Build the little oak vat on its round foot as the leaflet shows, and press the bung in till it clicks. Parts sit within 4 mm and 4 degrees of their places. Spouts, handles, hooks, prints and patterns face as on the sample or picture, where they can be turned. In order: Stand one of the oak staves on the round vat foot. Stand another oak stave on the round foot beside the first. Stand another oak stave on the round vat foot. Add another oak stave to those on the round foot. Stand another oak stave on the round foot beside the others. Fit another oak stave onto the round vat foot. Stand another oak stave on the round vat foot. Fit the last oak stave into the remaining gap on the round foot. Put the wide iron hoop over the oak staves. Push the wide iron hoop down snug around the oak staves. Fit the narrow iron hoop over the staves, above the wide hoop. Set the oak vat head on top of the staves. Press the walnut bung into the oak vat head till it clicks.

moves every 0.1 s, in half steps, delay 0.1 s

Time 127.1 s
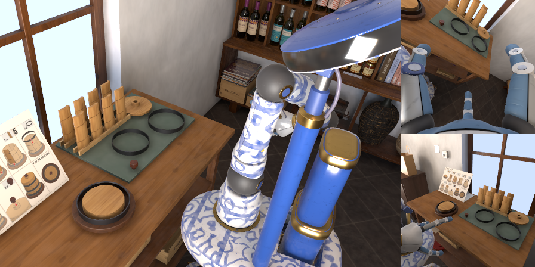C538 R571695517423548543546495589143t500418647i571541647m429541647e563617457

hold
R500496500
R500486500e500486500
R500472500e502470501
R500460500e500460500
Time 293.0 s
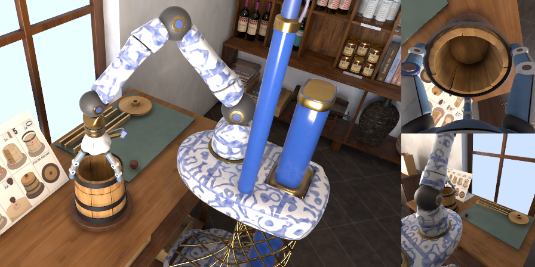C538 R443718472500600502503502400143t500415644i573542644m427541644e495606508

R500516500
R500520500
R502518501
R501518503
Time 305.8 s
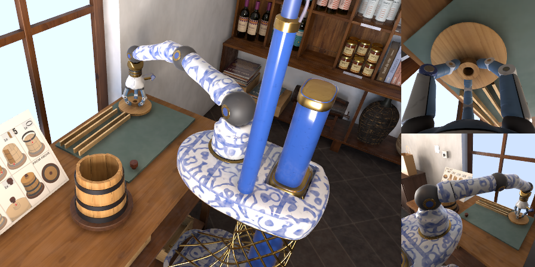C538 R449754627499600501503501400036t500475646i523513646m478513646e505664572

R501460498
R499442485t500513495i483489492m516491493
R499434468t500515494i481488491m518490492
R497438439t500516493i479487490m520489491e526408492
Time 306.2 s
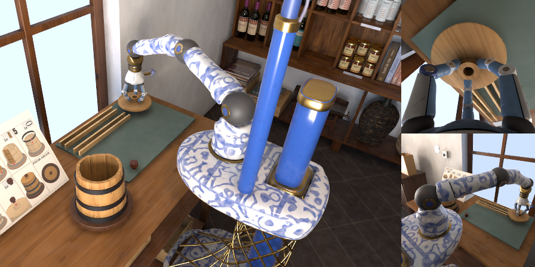C538 R449745624499600501503501400036t500475646i523513646m478513646e506657572

R495448413e527404484
R497454397e517402470
R497456392m520490490
R495456392
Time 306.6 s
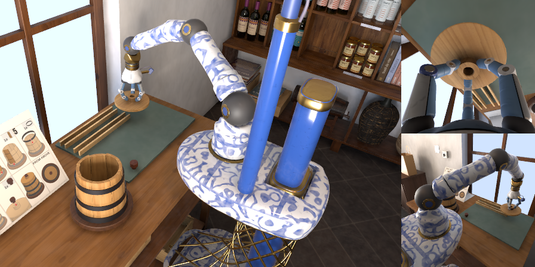C538 R448734605499600502503502400035t500475646i523513647m478512646e511636568

R495456392
R494456389
R494456389
R493454391
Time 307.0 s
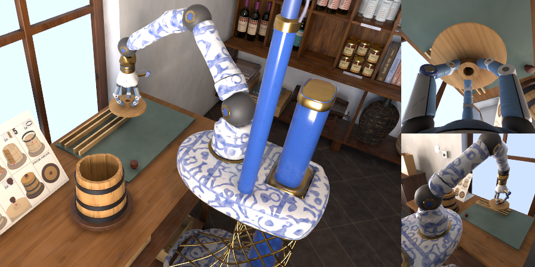C538 R448725582499600502503502400035t500475646i523513647m478513646e512619558

R494454389
R494456389496500499500
R494454389
R493456391
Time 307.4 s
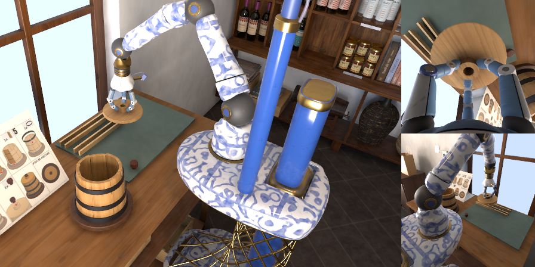C538 R447717561499600502503502400035t500475646i523513647m478513646e513608546

R493456391
R492458388
R492464387
R495472385
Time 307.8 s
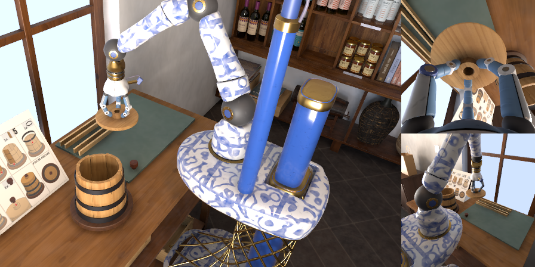C538 R446707534499600501503501400035t500475646i523513647m478513646e514600534

R493480385
R494488383
R494494383
R494498383
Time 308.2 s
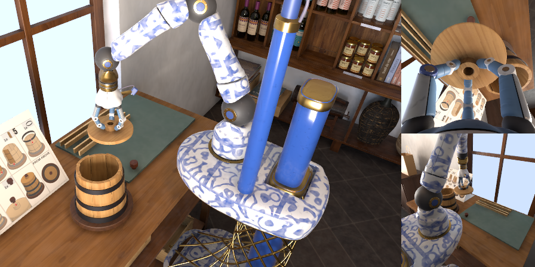C538 R445703509500600501503501400035t500475646i523513647m478513646e513597524

R495500385
R494500389
R495500392496500499500
R495502413
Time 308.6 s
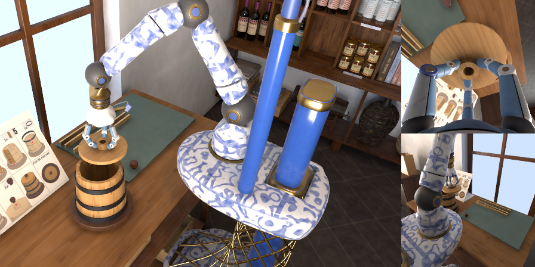C538 R444704487500600502503502400035t500475646i523513647m478513646e507598515

R497502437
R500500466499500502500
R501498485
hold
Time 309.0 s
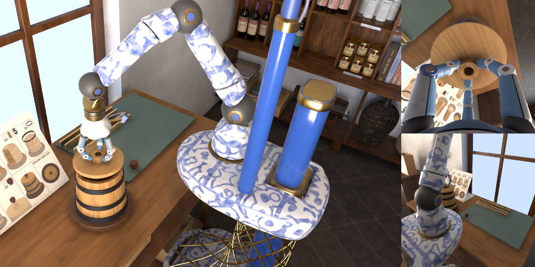C538 R443704472500600501503501400035t500475646i523513647m478513646e503600510

R500498500
hold
hold
R500502500492500497500
R499504502486500493500
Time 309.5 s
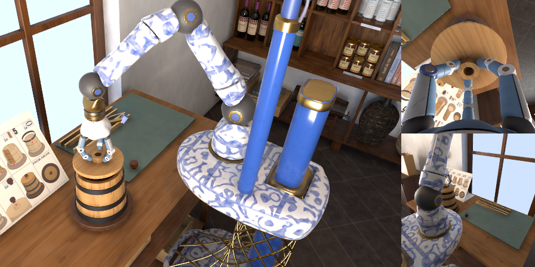C538 R443704472500600500503500400035t500475646i523513647m478513646e503600509

R499506504486500493500
R499506502487500495500
R500506500
R502510501
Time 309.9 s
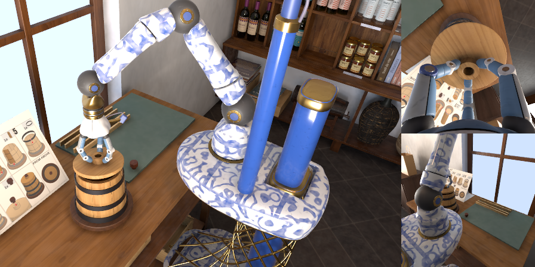C538 R443706472504599491503490401035t500475646i523513647m478513646e501602514

R502512501
R500508500
R499504502
R499500504
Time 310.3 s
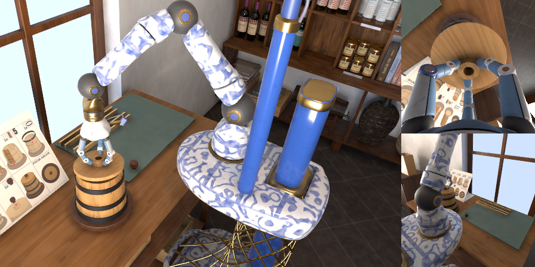C538 R443708472505599489503489401035t500475646i523513647m478513646e500603515

R501500504504500501500
R500500500508500501500
R501504496512500502500
R501506496513500505500
